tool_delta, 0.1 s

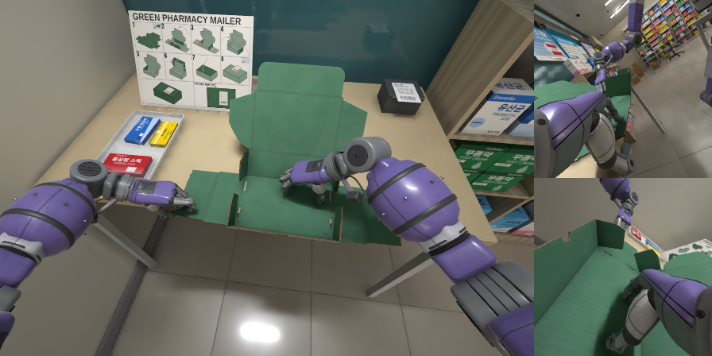R 93 530 348, 1 100 6, -94 -1 33, 70, tips 16 1 124, 20 84 124, 4 87 125, -12 89 122. L -221 554 305, 40 91 1, -91 41 -2, 27, tips 16 -18 106, 16 -76 107, 6 -43 74, -10 -40 66. Base. Head 7 53. Camera 546, 0 79 61, 100 0 0

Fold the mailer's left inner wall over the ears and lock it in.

R503499514501501499496t499506501i501503500m500500500r500500500 L502481498500500500499t500500500i500500500m500500500r500500500
